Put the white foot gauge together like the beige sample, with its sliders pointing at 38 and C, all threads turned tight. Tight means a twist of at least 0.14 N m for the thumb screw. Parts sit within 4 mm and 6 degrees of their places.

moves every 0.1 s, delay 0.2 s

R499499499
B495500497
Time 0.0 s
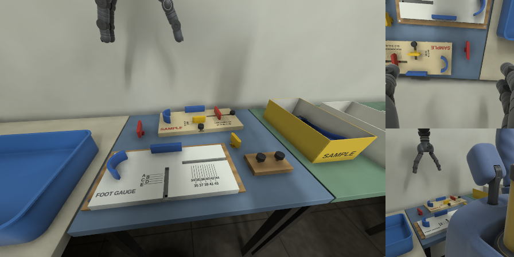C536 R469499349500600500400500491152t500408677i515590678m485590678e561425281

B483500490
B468501481
B455501473
B449501469
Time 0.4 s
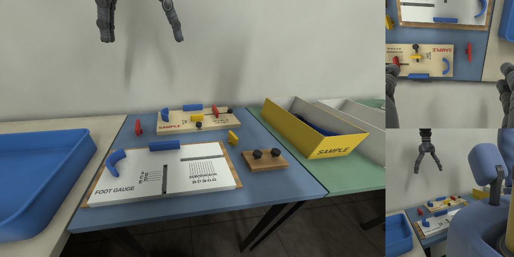C536 R469499348500600499400500491152t500408677i515590678m485590678e561425282

B447501468
B452501470
B463501476
B477501486
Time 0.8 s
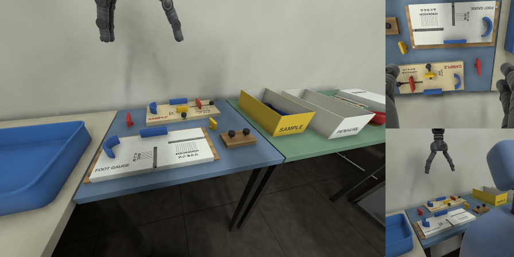C536 R469498349500600500400500491152t500408677i515590678m485590678e560425285

hold
hold
hold
hold
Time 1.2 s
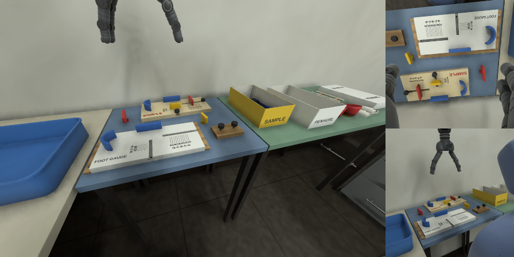C536 R469499349500600500400500491152t500408677i515590678m485590678e561426283

hold
hold
hold
R498500500t500502500i500498500m500498500
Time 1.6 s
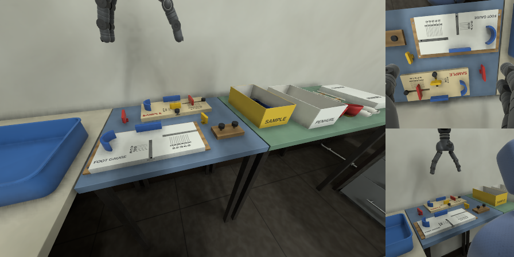C536 R469499349500600500400500491152t500408677i515590678m485590678e562425282

R497501500t500511500i500489500m500489500e497499497
R495503500t500512500i500488500m500488500e496498496
R493504501t500511499i500489499m500489499e496500500
R491507503t500508499i500490499m500490499e496502507
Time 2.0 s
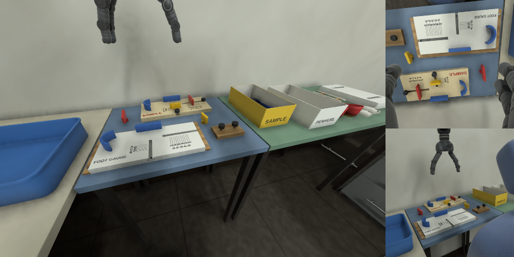C536 R469499349500600500400500491146t500415677i515583679m485583679e561425281

R490508505500499500500t500506500i500489500m500489500
R488510505500498500500t500506500i500488500m500488500
R486511505500498500500t500506500i500488500m500488500
R484513507501498500500t500507500i500488500m500488500
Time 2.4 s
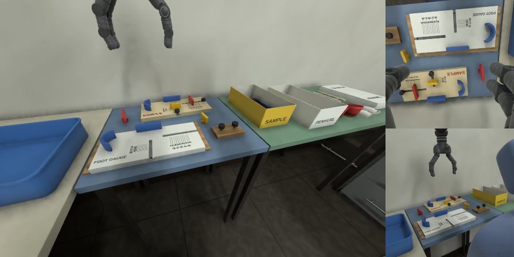C536 R464504352500600500401500490119t500426677i515568678m485568678e557426283

R482514508501497501500t500508500i500488500m500488500
R481515508500497501500t500508500i500488500m500488500
R481516509500497500500t500509500i500488500m500488500
R480516509500497500500t500509500i500488500m500488500
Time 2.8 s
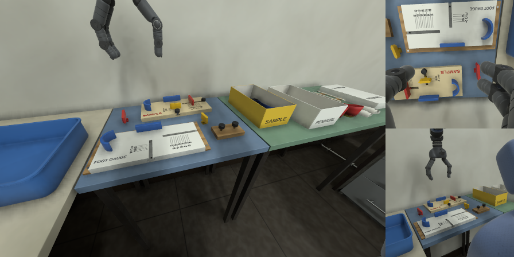C536 R457510356500600500401500486096t500435677i515554678m485554678e553429291

R480516508500497500500t500510500i500488500m500488500
R481516509501496501500t500510500i500488500m500488500
R481517509501496501500t500510500i500495500m500495500
R481517509500497500500t500511500i500495500m500495500
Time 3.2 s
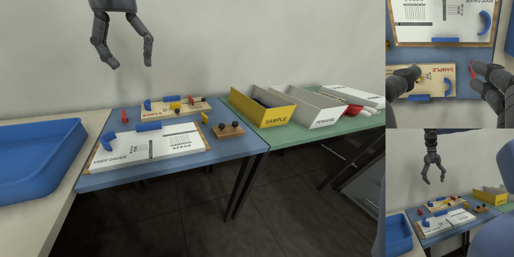C536 R449518360500600500402500481071t500446677i515540678m485540678e546433297

R481517509500497500500t500512500i500496500m500496500
R481517509501497500500t500512500
R482517508501497501500t500503499i500496499m500496499
R482518508500497501500t500511497i500490498m500490498
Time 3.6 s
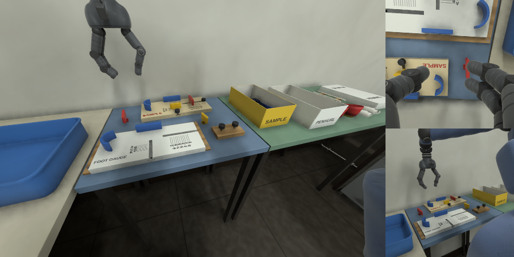C536 R442525364500600500403500476054t500458677i515535678m485535678e541436302

R483518508500497500500t500503500i500498500m500498500
R482519508501497500500t500512498i500493499m500493499
R482519507501497500500t500499501i500505501m500505501
R484520507500496500500t500498501
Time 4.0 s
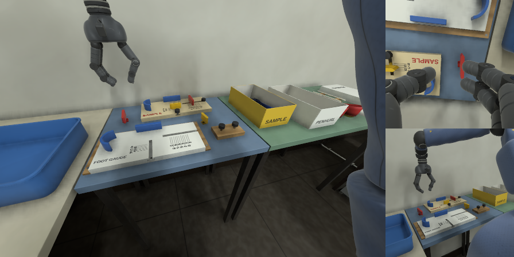C536 R434534369500600500404500471039t500467676i515529677m485529677e532442309

R485520507500496501500
R486521507501497501500
R486522506501497500500
R488522504500498500500
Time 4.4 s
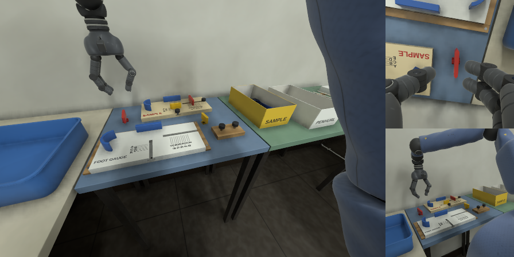C536 R428543373500600499406500467044t500466676i515533678m485533678e528446313

R490521504500498500500
R493519503
R494518501e496510510
R496516500e499508508
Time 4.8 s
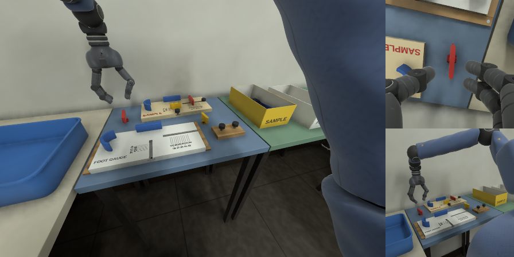C536 R423553375501600499407500464045t500466677i515533678m485533678e523451318

R498514500
R499511500
R499508499
R500505499
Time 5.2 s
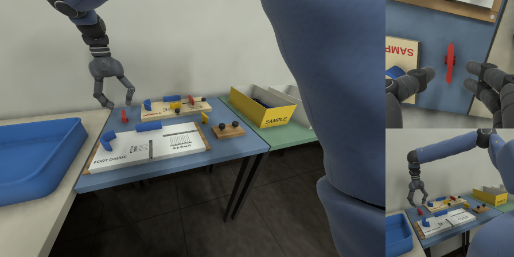C536 R422561376501600500407500463045t500466677i515533678m485533678e522455322

R500503499
R500501499
hold
hold
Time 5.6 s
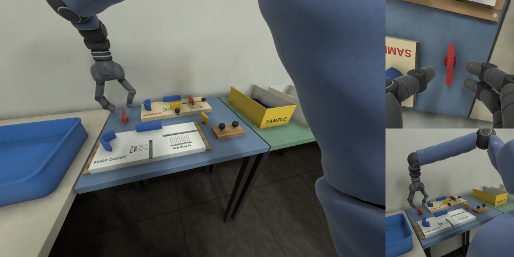C536 R422563376501600500407500463045t500466677i515533678m485533678e522456323

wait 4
R499499498
R499498498
hold
hold
hold
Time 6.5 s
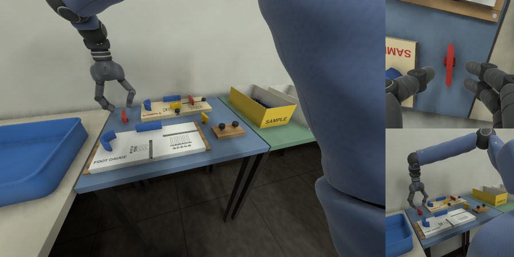C536 R422562376500600500407500463045t500466677i515533678m485533678e522456323

R500506499t500505500i500495500m500495500
R500514499t500509500i500491500m500491500
R499520499t500503500i500498500m500498500
R499521499500500501500t500511497i500492498m500492498
R500517499t500506500i500494500m500494500
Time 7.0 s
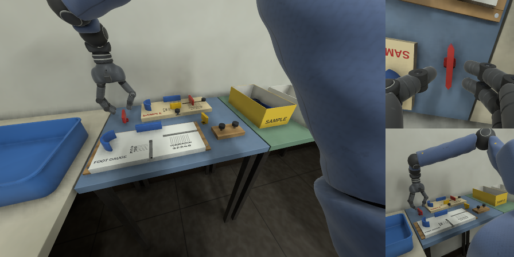C536 R422566376501600500407500464037t500470677i515530678m485530678e522458325

R500511499t500511500i500489500m500489500e500505505
R500504499t500509501i500490501m500490501
Rt500502500i500498500m500498500
R500499499t500513495i500490497m500490497
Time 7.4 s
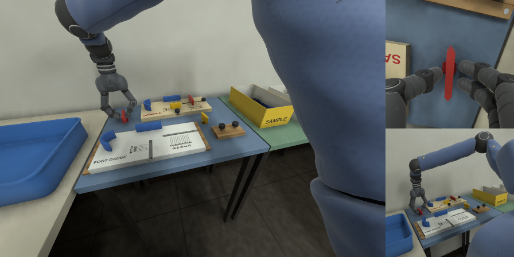C536 R422573376500600499407499464021t500479676i515522678m485522678e523461329

Rt500501500i500499500m500499500
Rt500510496i500491497m500491497
Rt500518492i500484494m500484494
Rt500526487i500479491m500479491
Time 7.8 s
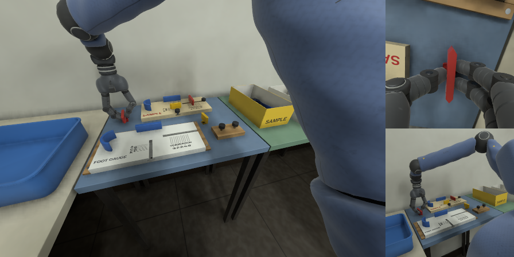C536 R422574376500600500407500464008t500485675i515516677m485516677e523461329

hold
Rt500524488
Rt500523488i500481492m500481492
Rt500522489m500482492
Ri500482492
R499497499t500521490
R500490499i500483493m500483493
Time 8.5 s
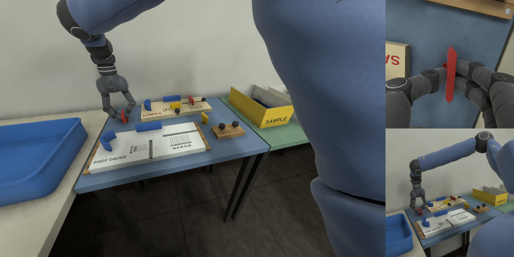C536 R422574376500600500407500464006t500486675i515515677m485515677e523461329

R501480498
R509468496
R519463494
R534472491500501500500e534483491
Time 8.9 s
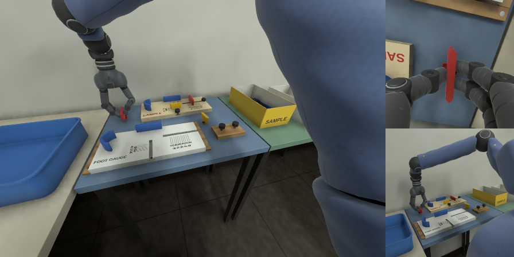C536 R422568375500600500407499463006t500486675i515515677m485515677e524459327

R546485487499502500500e548486497
R552494486499503501500e555491501
R554498486e556494501
R554499485499502500500e555496499
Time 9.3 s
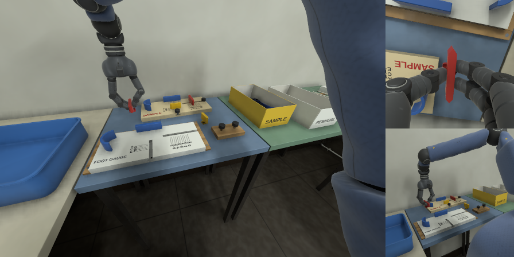C536 R442558370498600500406498466006t500486675i515515677m485515677e545450323

R553499485499503500500t500520490e554497497
R552499485499503500500e553499495
R553499485499502500500e553500493
R553499485499502500500e552501490
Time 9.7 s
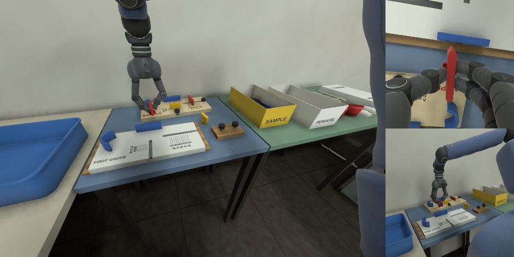C536 R465558363497600499405497470006t500486675i515515677m485515677e571449320

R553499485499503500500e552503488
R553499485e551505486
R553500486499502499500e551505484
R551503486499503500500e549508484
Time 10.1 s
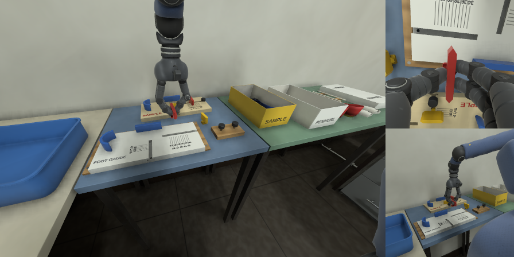C536 R486558358495600499404495473006t500486675i515515677m485515677e589449316

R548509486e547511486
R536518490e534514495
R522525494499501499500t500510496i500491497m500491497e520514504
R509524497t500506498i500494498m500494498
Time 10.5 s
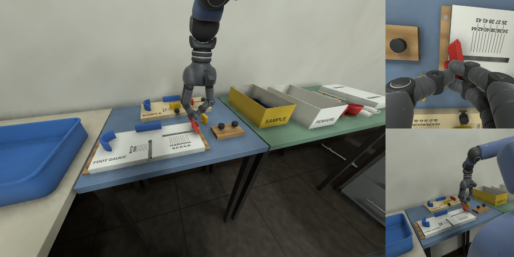C536 R508561352494600499403494475000t500496671i515506674m485506674e611453308

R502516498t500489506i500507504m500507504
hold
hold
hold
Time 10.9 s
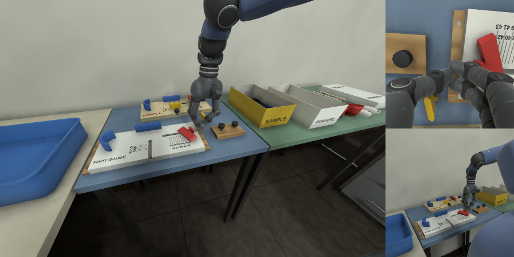C536 R512571351495600498403495476000t500493674i515509676m485509676e617457311

R499490499t500491500i500509500m500509500
R499482499499498500500t500483500i500516500m500516500
R498482499496491499500t500476500i500524500m500524500
R497487500493483498500t500473500i500527500m500527500e485491500
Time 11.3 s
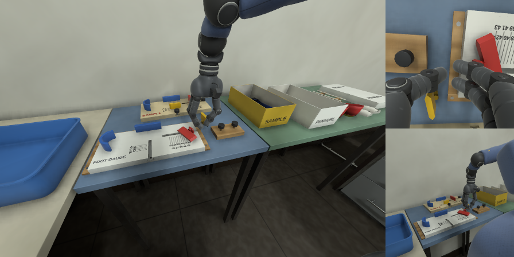C536 R512567350495600497403494475017t500479677i515519678m485519678e617456309

R496491500492480497500t500473500i500528500m500528500e477489501
R496493499492479496500t500473500i500528500m500528500e471487502
R495494498492479496500e465486502
R494495497492479495500
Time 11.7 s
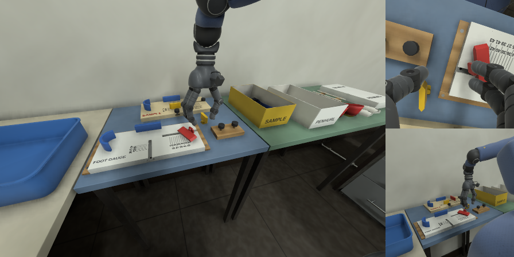C536 R511563350500599487412493453074t500451677i515547678m485547678e610453309

R494496497493479494500
R493496497494478494500
R493496496494478493500
R493497496494479492500e439480488
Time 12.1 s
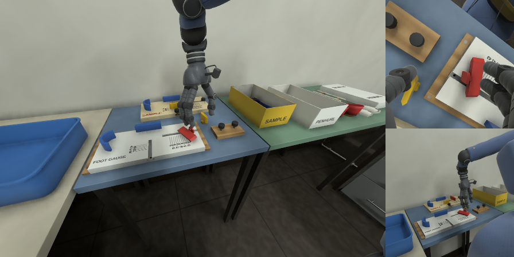C536 R509561349515596476434492425103t500436677i515562678m485562678e588444309

R493498496495479492500e437481485
R493498496496479492500e438484482
R493499495497479492500e438487480
R492499495497478491500
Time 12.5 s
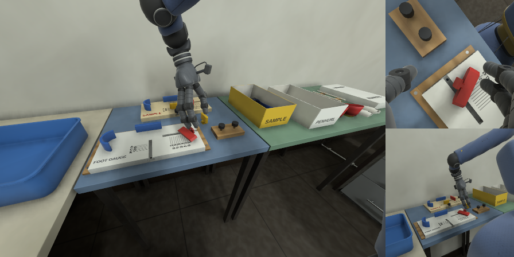C536 R507560348531592476457491410103t500436677i515562678m485562678e568437305

R492499495498478491500
R493499495499479491500
R493500495500479491500
R492500494500479491500
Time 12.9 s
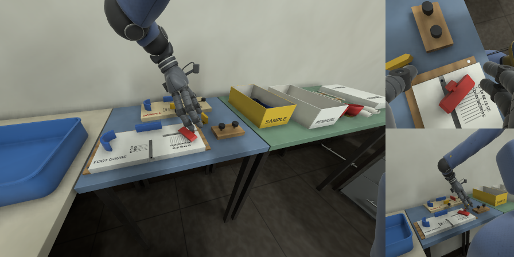C536 R505560347549586485487490401103t500436677i515562678m485562678e543432295

R493501494501479491500
R493500494502479491500e476501488
R494500494502479491500e482501491
R494501494503479491500
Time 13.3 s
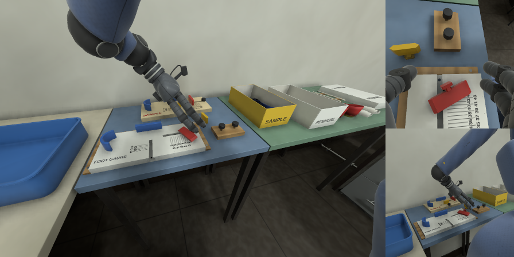C536 R502560345563578503517490402103t500436677i515562678m485562678e524430284

R493500493504479492500
R493500493504479492500
R494501494505479493500e495500494
R494502494505481494500e501501502
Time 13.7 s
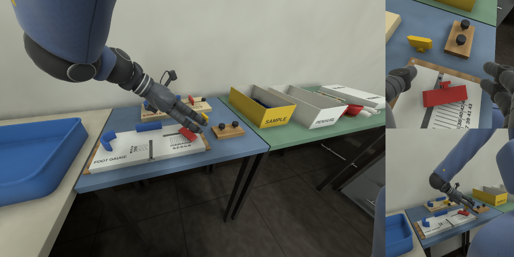C536 R500561344567567531550489414103t500436677i515562678m485562678e515430274

R495501495504486496500e497500497
R494500494503491497500e494500493
R495499496
hold
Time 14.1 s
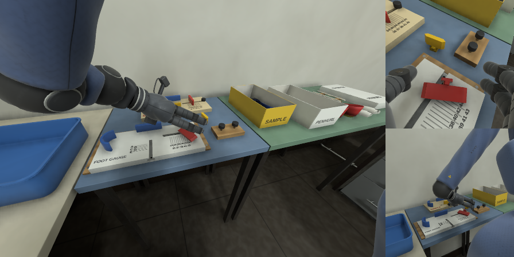C536 R497561342563560549567490427103t500436677i515562678m485562678e513430273

hold
R500499499500500500500
hold
hold
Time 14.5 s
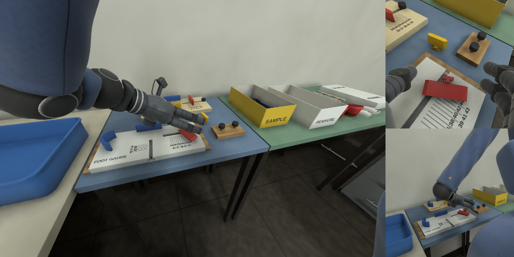C536 R497561342563560550568489427103t500436677i515562678m485562678e513430273

hold
R499503499
R499507499
R499513499
R500517499500499500500
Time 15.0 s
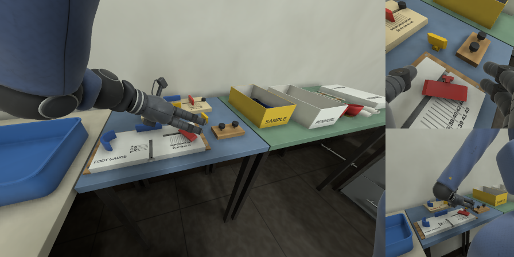C536 R496562342563560550568489427103t500436677i515562678m485562678e513430273

R500517499
R499513498t500504500i500496500m500496500e497508520
R499509498t500506500i500498500m500498500
R500506499t500504500i500497500m500497500
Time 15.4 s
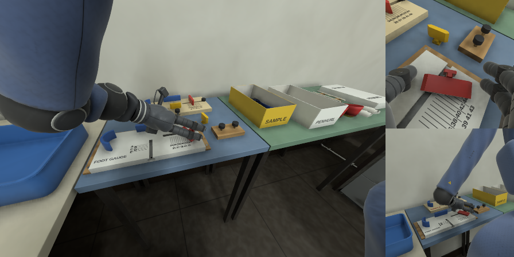C536 R497569342562559551568489428103t500436677i515562678m485562678e510433278

R500503499i500499500m500499500
Rt500502500i500498500m500498500
Rt500503500i500498500m500498500
hold
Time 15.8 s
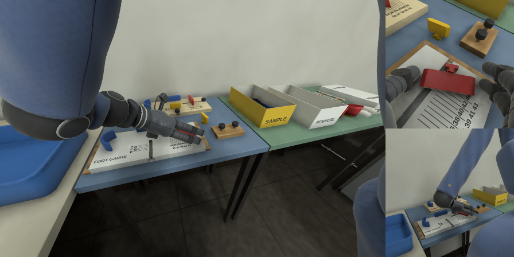C536 R496572342562560551568490428095t500441677i515559678m485559678e509435283

Rt500503500i500498500m500498500
Rt500503500i500498500m500498500
Rt500503500i500498500m500498500
Rt500503500i500498500m500497500
Rt500503500i500497500
Rt500504500i500497500m500497500
Rt500504500i500497500m500497500
Rt500504500i500497500m500496500
Ri500497500
Rt500504500i500497500m500496500
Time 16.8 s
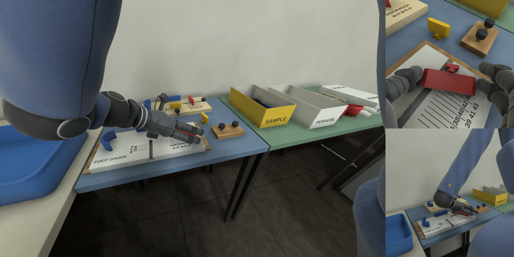C536 R496572342562560551568490428084t500447677i515552678m485554678e509435283

Rm500495500
Ri500498500
Rt500504500
R499496499
R499492499499500501500i500499500m500495500
R500488499495501506500
R501487500491503511500
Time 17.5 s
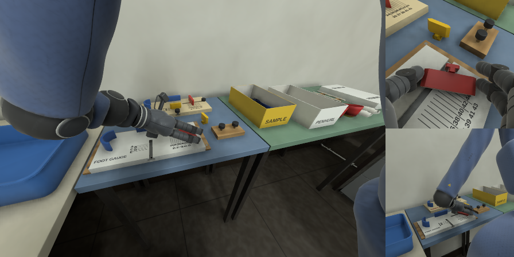C536 R496571342562560550569490428082t500447677i515550678m485554678e511434282

R503489500488504514500
R503491499487504516500
R503492497487504517500e576499523
R503494495487504518500e576504522
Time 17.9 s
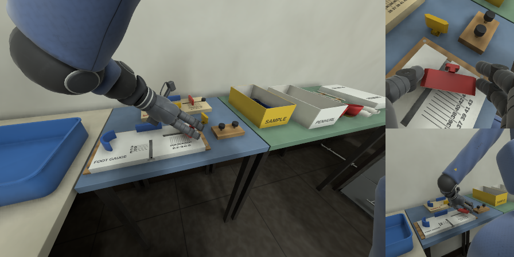C536 R497567341550579536567492426082t500447677i515550678m485554678e538430289

R503496494487504518500
R504497495487504518500
R504498495487504518500
R504499495488504518500
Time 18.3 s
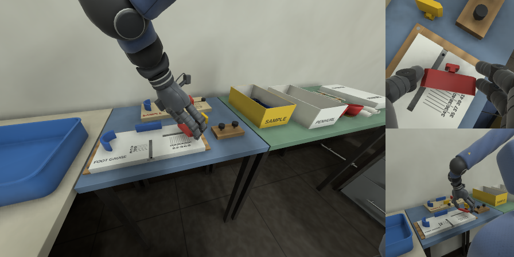C536 R498566339528594517564495423082t500447677i515550678m485554678e570434298

R504500494489504518500e574531520
R504500494489504519500e575537518
R504500494489504519500e574542516
R504500494489504520500e573548514
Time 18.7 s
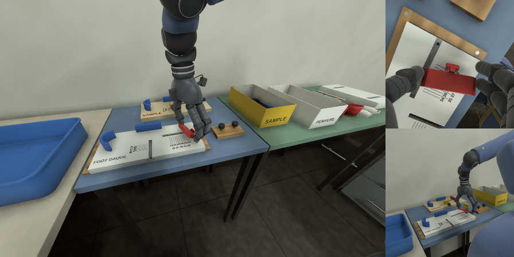C536 R499566336501600500560500420082t500447677i515550678m485554678e602447306

R504501494489504519500e570550510
R504501494489504519500e567554507
R504501495490504520500e565558503
R504502494491504520500e563560499
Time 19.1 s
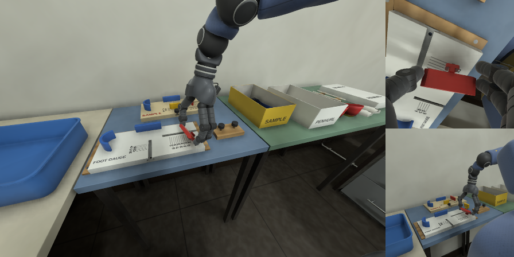C536 R500567334475596487556503417082t500447677i515550678m485554678e625461309

R504504494491504519500e556560496
R503504495492504518500e548556493
R502506495494503513500
R501506496497501507500
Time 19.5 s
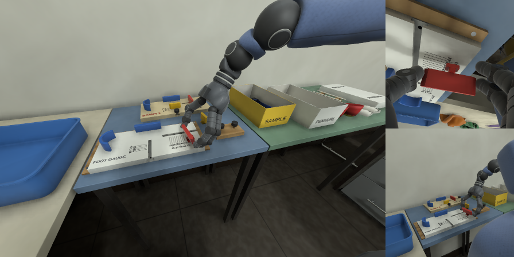C536 R501568331445580477548508413082t500447677i515550678m485554678e654491308

R499504498
hold
hold
hold
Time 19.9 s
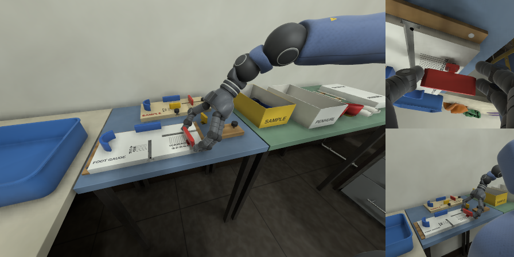C536 R501570331440576476547509412082t500447677i515550678m485554678e658497307

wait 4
R498499499
hold
hold
hold
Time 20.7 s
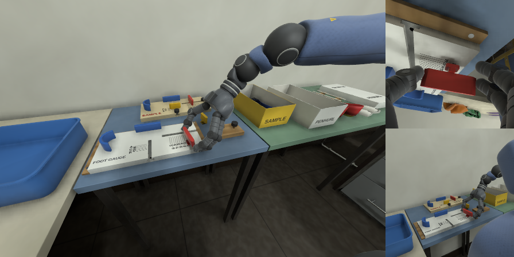C536 R501570331440576476547509412082t500447677i515550678m485554678e658497308

R500501499
R499502499
R499503499
R499503499
hold
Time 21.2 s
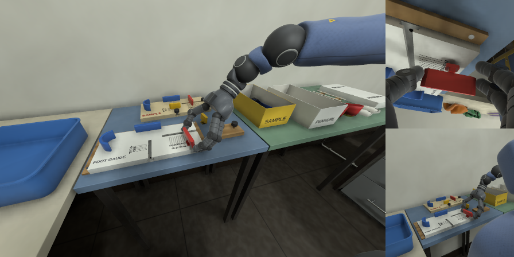C536 R501571331440576476547509412082t500447677i515550678m485554678e658497308

R499500499m500496500
Rt500501500m500499500
Rt500499500i500501500m500501500
Rt500498500i500503500m500502500
